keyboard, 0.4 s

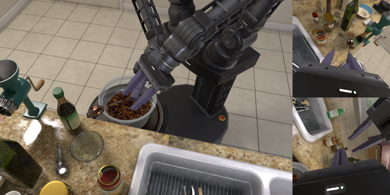R -37 629 488, -33 12 -94, -5 -99 -11, 3. L -45 578 439, -62 74 -26, -47 -9 88, 50. Camera 810, 0 79 61, 100 0 0

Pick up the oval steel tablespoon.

R> d16 r33 s3 e4 l11 x3 L> d21 f9 s56 k7 q3 j8 z13
